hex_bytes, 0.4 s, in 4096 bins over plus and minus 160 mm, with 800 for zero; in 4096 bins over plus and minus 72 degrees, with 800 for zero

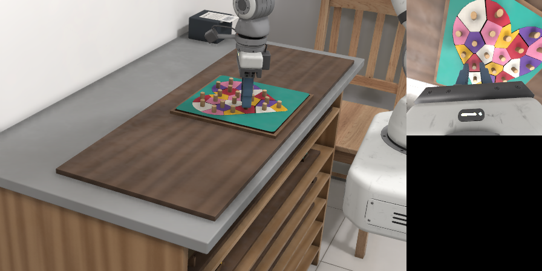R 122 572 1381, 0 100 0, -2 0 100, 25. Camera 617, 2 44 90, 100 -4 0

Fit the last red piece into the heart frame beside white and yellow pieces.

8188EF4687FB803935497
